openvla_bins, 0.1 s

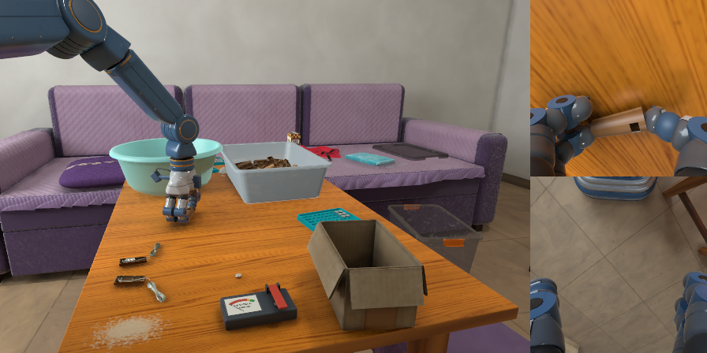R -157 118 85, 0 96 27, 50 -23 83, 115, tips 0 -72 116, 15 70 117, -15 70 117. L -205 93 931, 0 96 27, 23 -26 94, 44, tips 0 34 108, 15 -32 110, -16 -33 110. Camera 358, 0 -96 -27

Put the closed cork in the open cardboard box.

128 128 128 128 128 128 255 128 128 128 128 128 128 128 128 128 128 128 128 128 128 128 63 128 128 128 128 128 128 128 127 128
